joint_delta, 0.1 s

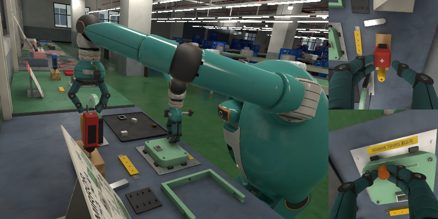R joints 95 49 -76 124 83 -86 -13, 358 -65 62, 0 0 -100, -33 95 0, 16, tips 0 -18 145, 12 15 146, -12 15 146. L joints 117 37 -75 42 -83 100 59, 646 147 248, 1 0 -100, 88 48 1, 35, tips 0 27 145, 12 -25 146, -12 -25 146. Torso joints 438. Base. Camera 447 816 483, -5 -95 -31, -100 2 9

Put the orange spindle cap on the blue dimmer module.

R501501500501502498501502t500498500i500502500m500502500 L502501500500500501500501t500500500i500500500m500500500 B500500500
